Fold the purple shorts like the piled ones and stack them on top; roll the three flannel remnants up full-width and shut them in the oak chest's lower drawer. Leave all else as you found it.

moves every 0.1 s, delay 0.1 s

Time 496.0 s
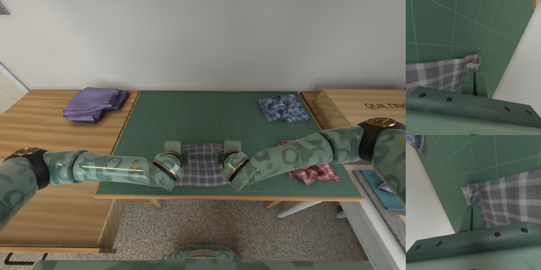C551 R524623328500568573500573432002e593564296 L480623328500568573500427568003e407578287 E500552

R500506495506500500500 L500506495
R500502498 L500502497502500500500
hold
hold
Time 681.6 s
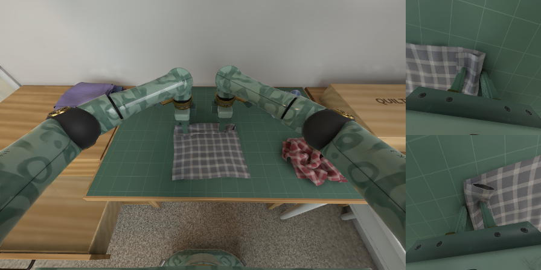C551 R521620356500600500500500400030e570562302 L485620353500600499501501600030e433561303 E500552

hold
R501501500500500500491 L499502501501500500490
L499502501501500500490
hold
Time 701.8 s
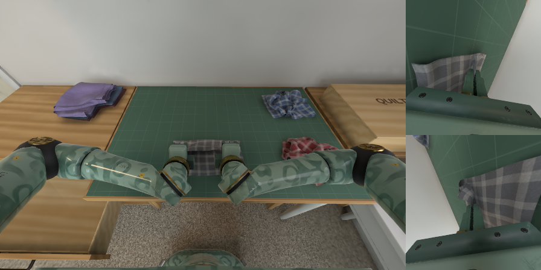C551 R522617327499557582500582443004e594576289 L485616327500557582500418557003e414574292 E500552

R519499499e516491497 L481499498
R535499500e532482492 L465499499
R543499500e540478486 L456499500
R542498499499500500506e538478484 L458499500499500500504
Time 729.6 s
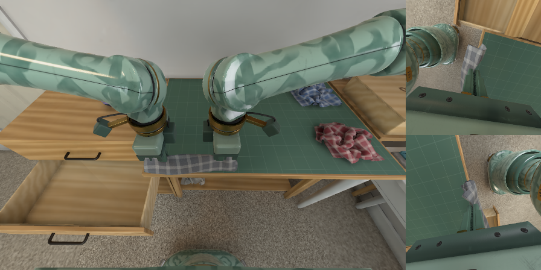C551 R513588301500600500499500400003e585517301 L477588301500600500501500600003e406519296 E500552

B497507500
B500505500
B500509500
B500516500
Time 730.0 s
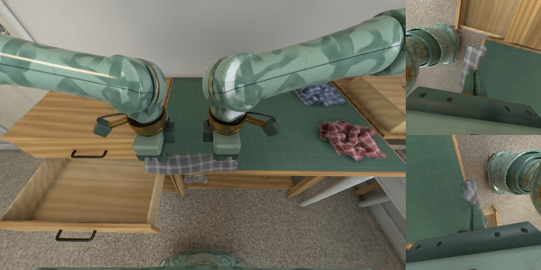C551 R513588301500600500499500400003e584517301 L476588301499600500501500600003e405519296 E500552

B500525501
B500532501
B500538500
B500543500
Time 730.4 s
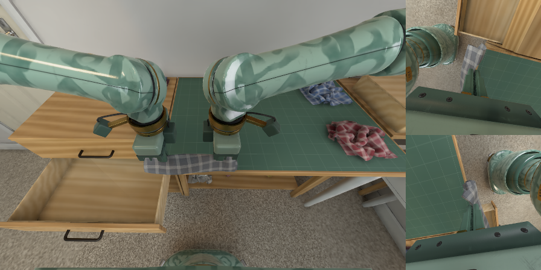C551 R513588301500600500499500400003e584517301 L476588301499600500501500600003e406519296 E500552

B500549500
B500554500
B500557500
B500560500
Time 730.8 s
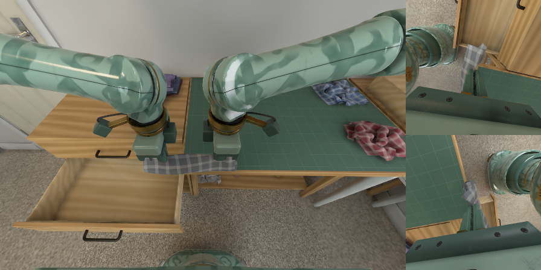C551 R513588301500600500499500400003e584517301 L476588301499600500501500600003e406519296 E500552

B500563500
B500564500
B500566500
B500565500
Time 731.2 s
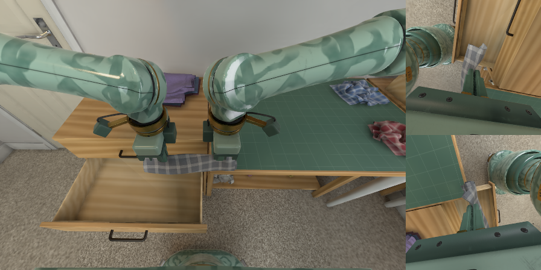C551 R513588301500600500499500400003e584517301 L476588301499600500501500600003e406519296 E500552

B500564500
B500562500
B500559500
B500556500
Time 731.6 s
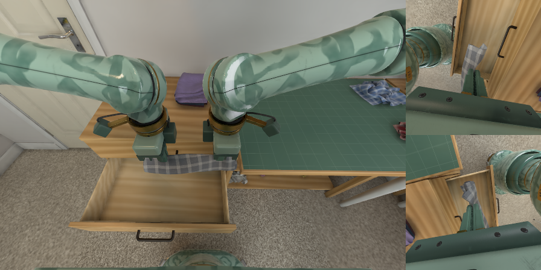C551 R513588301500600500499500400003e585517301 L477588301500600500501500600003e406519296 E500552

B500551501
B499547501
B499541500
B500535500
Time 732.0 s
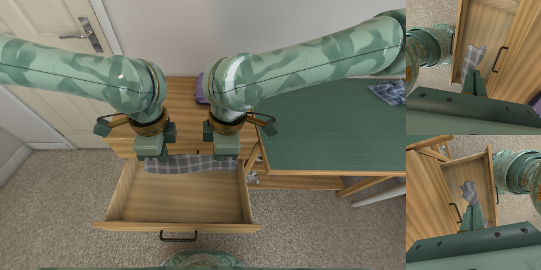C551 R513588301500600500499500400003e585517300 L477588301500600500501500600003e406519296 E500552

B500529500
B500522500
B500515500
hold
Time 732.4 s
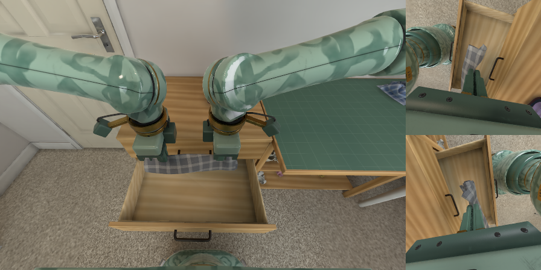C551 R513589301500600500499500400003e585517300 L477588301500600500501500600003e406519296 E500552

hold
hold
hold
hold
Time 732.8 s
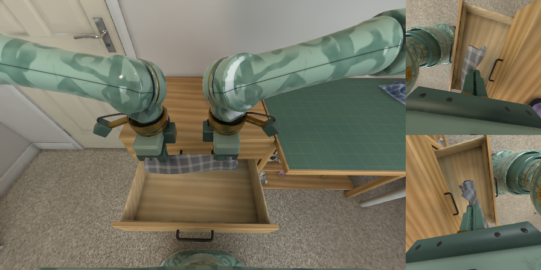C551 R513589301500600500499500400003e584517301 L476588301499600500501500600003e406519296 E500552

hold
hold
hold
hold
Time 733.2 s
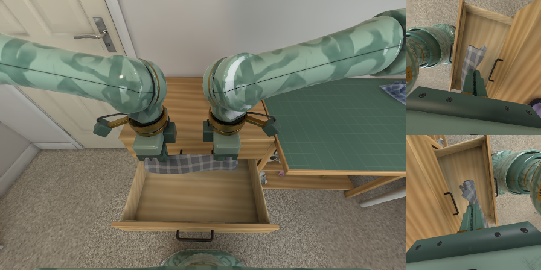C551 R513588301500600500499500400003e584517301 L476588301499600500501500600003e406519296 E500552

hold
hold
hold
hold
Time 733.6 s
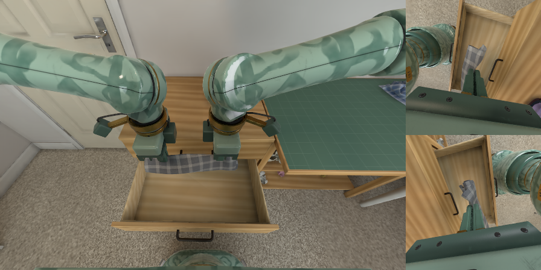C551 R513588301500600500499500400003e584517301 L476588301499600500501500600003e406519296 E500552

hold
R500516501502500500500 L500516500502500500500
R500532502503500500500 L500532501503500500500
R500541502503500500500 L500540502504500500500
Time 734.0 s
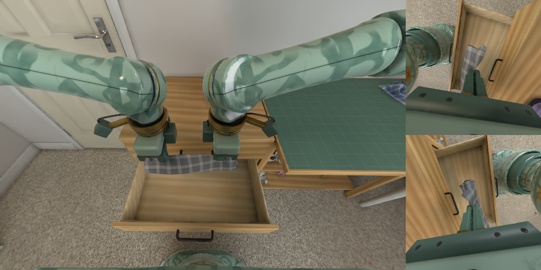C551 R513591301500600501499501400003e584518301 L476590301499600501501499600003e406520297 E500552

R500540503504500500500 L500539503504500500500
R500539502505500500500 L500539502504500499500
R500539502504500500500 L500539501504500499500
R501540502504500500500 L500540502504500499500
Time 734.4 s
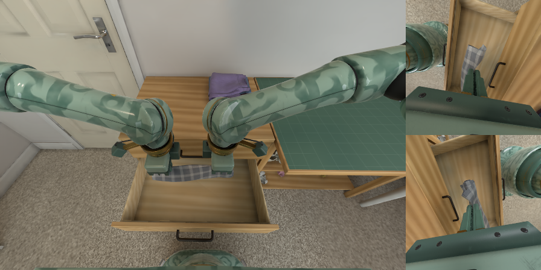C551 R513608302500600506499506400003e582530304 L477607302499600506501494600003e407532299 E500552

R501540503504500500500 L500540502504500500500
R500539502504500500500 L500539502504500500500
R500540503505500500500 L500539502505500500500
R501541505505500500500 L500541504506500500500
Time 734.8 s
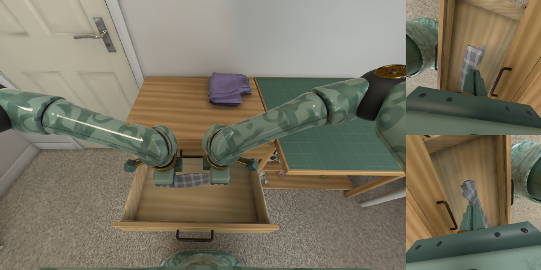C551 R513625303500599511499511401003e580542304 L477624303500599511500489599003e409544300 E500552

R501543506506500500500 L500542506506500499500
R501543507506500500500 L500543507506500499500
R500544507506500500500 L500544507507500500500
R501544508507501500500 L500544507507500500500
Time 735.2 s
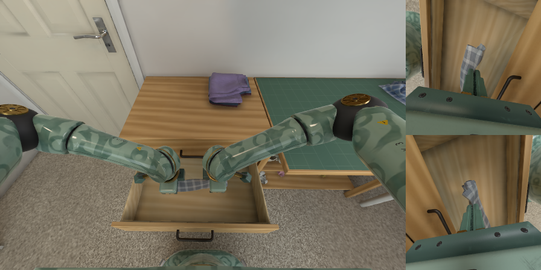C551 R513643305500598519500519402003e578555303 L477642306500598519500481598003e411557298 E500552

R501544508507501500500 L500544508506500500500
R501544508507500500500 L500544508506501500500
R501541507506500500500 L499540507507501500500
R501525504504500500500 L500525504
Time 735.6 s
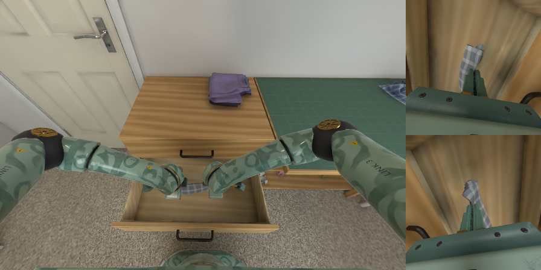C551 R513662308500596528499528404003e574569299 L477661309500596527501473596003e415570295 E500552

R500508502 L499509502
hold
hold
L500499500
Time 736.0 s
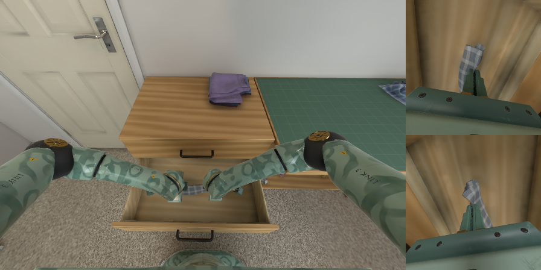C551 R513668310500595531499531405003e573574297 L477668310500595531501469595003e416575293 E500552

hold
hold
hold
R501507501501500500500 L500506502502500500500
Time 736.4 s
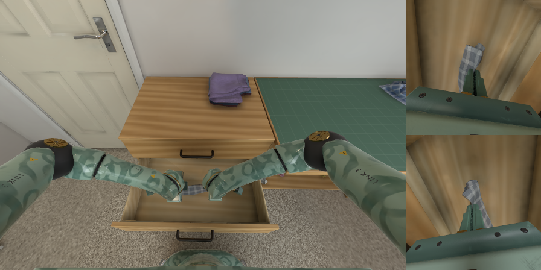C551 R513668310500595531499531405003e573574297 L477668310500595531501469595003e416575293 E500552

R501514503503500500500 L500514503503500500500
R501518504504500500500 L500518503503500500500
R500517504504500500500 L500517504504500500500
R500517503503500500500 L500517504504500500500e507509496
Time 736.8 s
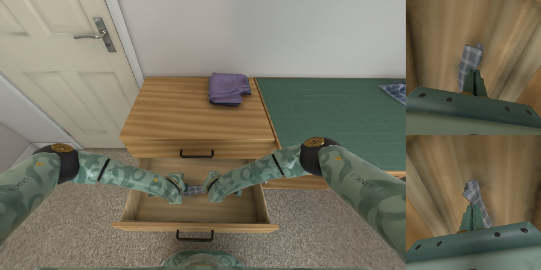C551 R513674311500594534499534406003e572577295 L477674311500594534501466594003e418578291 E500552

R500517504503500500500 L500516504504500500500
R501515509504500500500 L500515508504500500500
R501514513506500500500 L500514513505500500500
R500513516507500500500 L500513516506500499500
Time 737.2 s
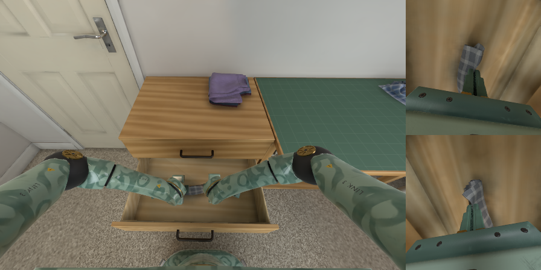C551 R513681314500592539499539408003e569582292 L477681314500592539501461592003e421582289 E500552

R500513516506500500500 L500513516507500499500
R501511517506500500500e495512491 L500511517506500500500
R501510518505500500500e494512491 L500510518505500500500
R501510519505500500500 L500510520505500500500
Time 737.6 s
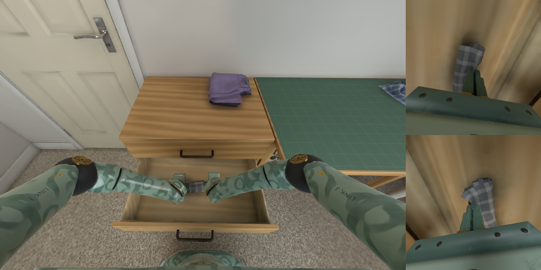C551 R513686321500588547499547412003e566587289 L477686321500588547501453588003e425586288 E500552

R500509519505500500500 L500510519505500500500
R500507516504500500500 L500507516504500500500
R501505514503500500500 L500504513504500500500
R501504512503500500500 L500504511503500500500
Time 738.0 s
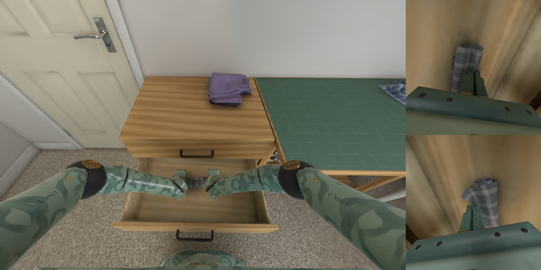C551 R513690329500585552499552415003e562590286 L477690329500585552501448585003e429589286 E500552

R501504510 L500504510503500500500
R500502506502500500500 L500502507
R500500502
hold
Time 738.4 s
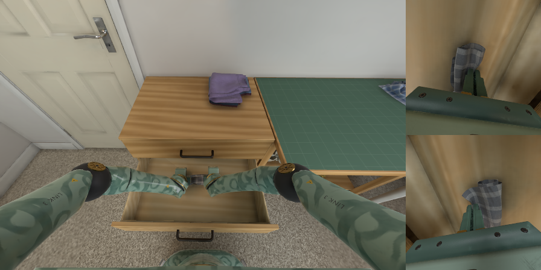C551 R513692332500584555499555416003e559591285 L477691332500584555501445584003e432590286 E500552

hold
R500499496499500499500 L499499496499500500500e500497503
R500499492498500499500 L499499491498500500500
R500499489497500500500 L500499489498500500500
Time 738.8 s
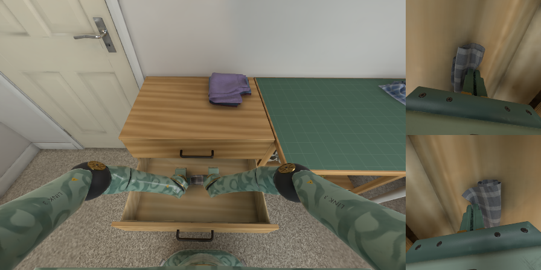C551 R513692331500584554500554416003e559591285 L477691331500584554500446584003e432590286 E500552

R500499489498500500510 L500500489498500500510
R501499494499500500500 L500499493498500500509
R500499497499500500512 L500498497499500500511
R500498499 L500497500
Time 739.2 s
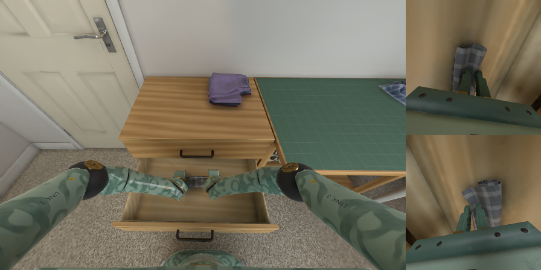C551 R514691328500586552500552414024e561591285 L477691328501586551500449586013e430589286 E500552

R499496499 L500496499
R499488495499500500500 L500489494499500500500
R500480489497500500504e514488511 L500481489497500500504
R500476487497500500500e516485513 L500476487496500500500
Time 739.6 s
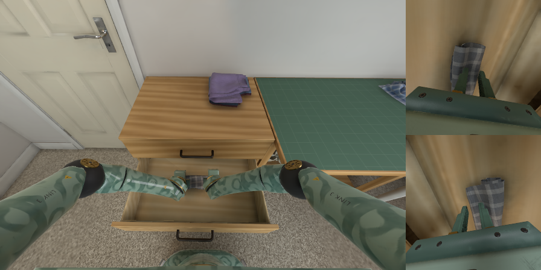C551 R513688326500586550500550414029e563590286 L477688326500586551500449586028e429588287 E500552

R500475486496500500503 L500475486496500500504
R500472482493500500500 L500472483493500500500
R500467479490500500504 L500467479490500501503
R499465476488500500500 L500464476488500501500e486474512
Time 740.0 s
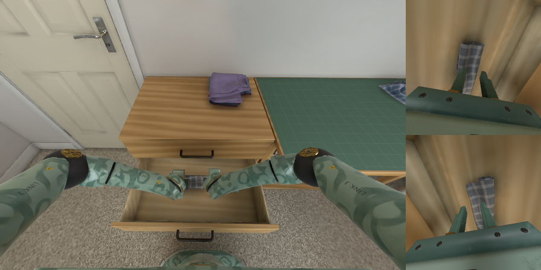C551 R514676319500590543500543410036e570583291 L477676320501590543501457590035e421582290 E500552

R499466477488500500500 L500467477488500500500e488475511
R499478485492500500500 L499479485492500500500
L500492494
hold
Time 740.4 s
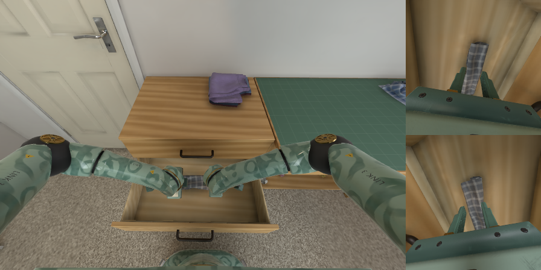C551 R513665312500595531500531405036e576575295 L477665312501595531501469595035e416573294 E500552

R500500500
hold
hold
R502482497498500500500 L498483497498500500500
R505465495495500500503e512475510 L497466495495500500503
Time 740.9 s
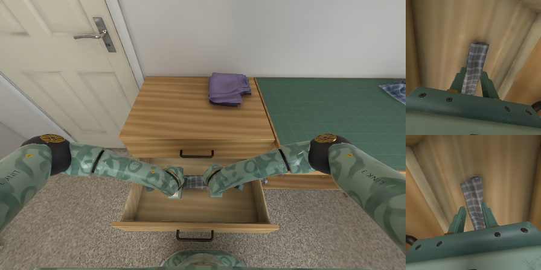C551 R513665312500595531500531405036e576575295 L477665312500595531501469595035e416573294 E500552

R506457494494500500500e514468511 L496457494494500500500
R506457493494500500500 L496458493494500500500
R506457493494501500500 L496458494494500501500
R505457493493501500500 L496458494494499501500
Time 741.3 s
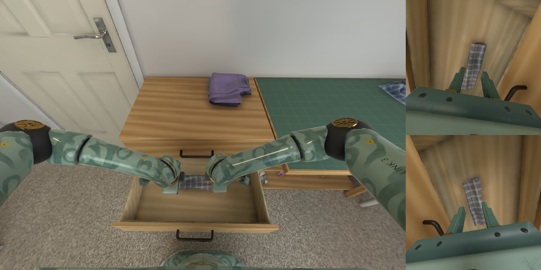C551 R516650310500597524500524403039e581564299 L475650310501597524501476597038e411563296 E500552

R505457493493500500500 L496457494493500500500
R507456494494500500500 L495457494494500500503
R512456499496500500500 L493458499496500500500
R519457503497500500500 L491458504497500500500
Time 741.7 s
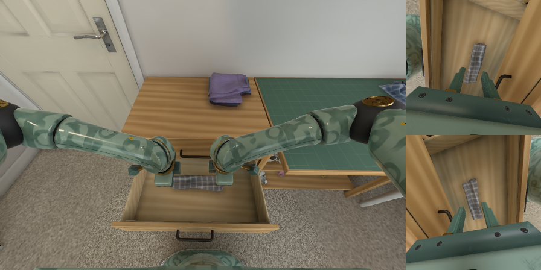C551 R518632307500599516499516401039e587552301 L473632308500599516501484599040e406550298 E500552

R521458505 L489458507
R522458506 L488458506
R522457507499500500500 L488458506499499501500
R522457506498500500500 L488458507498499501500
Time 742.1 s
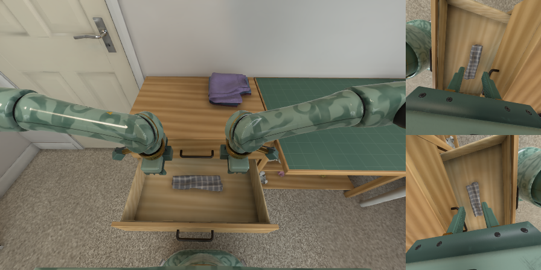C551 R526615310500599513499513401039e596539299 L469615310501599513501487599041e400538295 E500552

R522457506 L489458507
R522458506498500499500 L488459507499500500500
R522457506 L488458507499500500500
R521458506499500500500 L488459507
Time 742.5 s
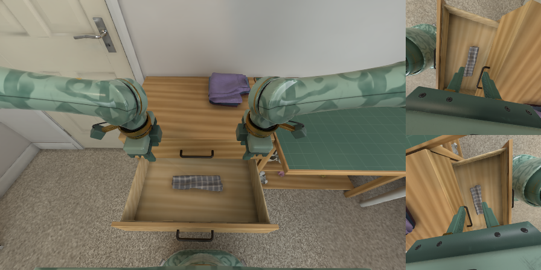C551 R536597312500599511499511401039e606527293 L464597313500599511501489599041e395526291 E500552

R522458506499500500500 L488458507498500500500
R521461506 L489461506
R513475504499500500500 L493475504
L498491501500500501500
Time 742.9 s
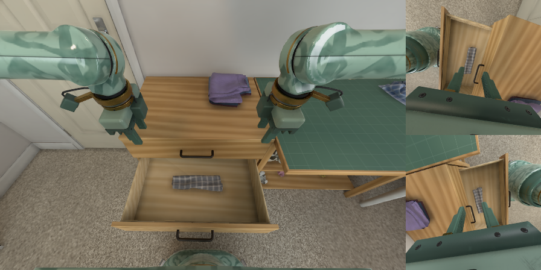C551 R545580315500600510499510400039e613519285 L459580316501600509501491600041e391517285 E500552

R500499500 L500500500
hold
hold
hold
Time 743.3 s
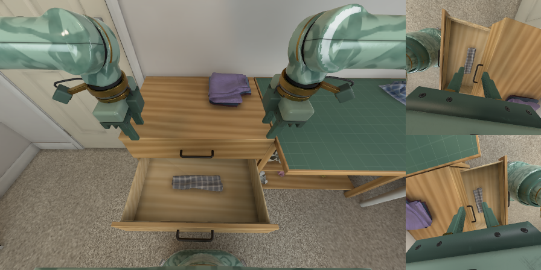C551 R546578316499600509499509400039e614517284 L458578316500600509501491600041e391516285 E500552

B500498500
B500493500
B500486500
B500479500
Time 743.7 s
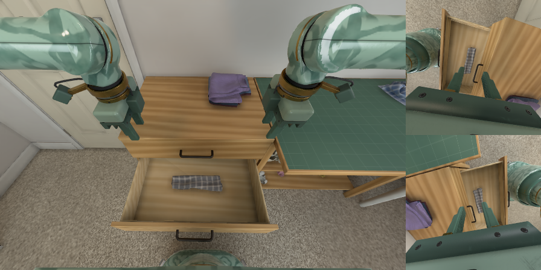C551 R546578316500600509499509400039e614517284 L459578316500600509501491600041e392516285 E500552

B500471500
B500464500
B500458500
B500452500
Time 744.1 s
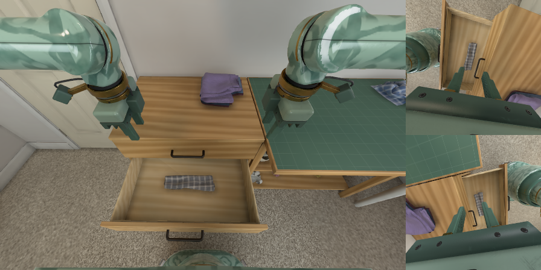C551 R546578316500600509499509400039e614517284 L459578316500600509501491600041e392516285 E500552

B500447500
B501443500
B501440500
B500437500
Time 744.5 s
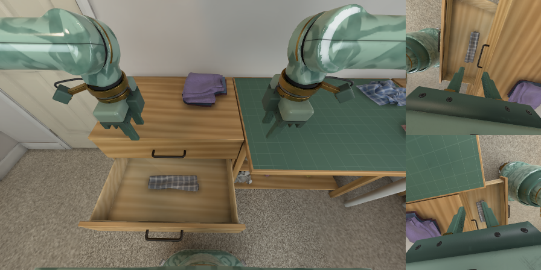C551 R546578316500600509499509400039e614518284 L458578316500600509501491600041e391516285 E500552

B500435499
B500435499
B500434500
B500435500
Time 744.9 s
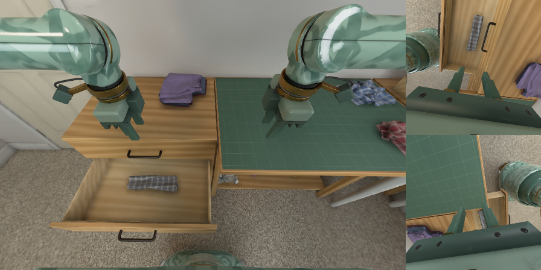C551 R546578316499600509499509400039e614518284 L458578316500600509501491600041e391516285 E500552

B500436500
B500439500
B500443500
B500448499
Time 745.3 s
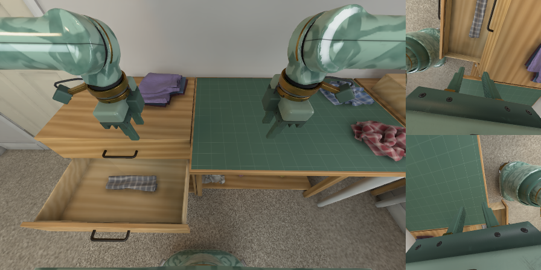C551 R546578316499600509499509400039e614518284 L458578316500600509501491600041e391516285 E500552

B500452500
B500458500
B501464500
B501471500
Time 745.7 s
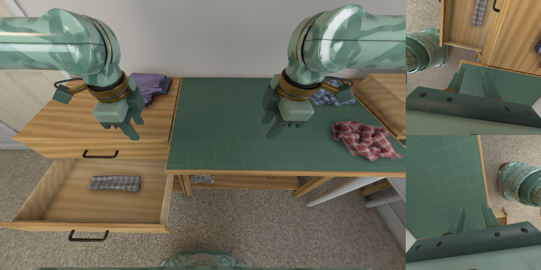C551 R546578316499600509499509400039e613518284 L458578316500600509501491600041e391516285 E500552

B500478500
B500486500
B500493500
B500495500
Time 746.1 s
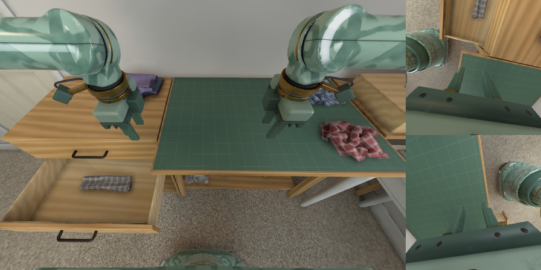C551 R546578316499600509499509400039e613518284 L458578316500600509501491600041e391516285 E500552

B501490500
B504480500
B505469500
B506460500
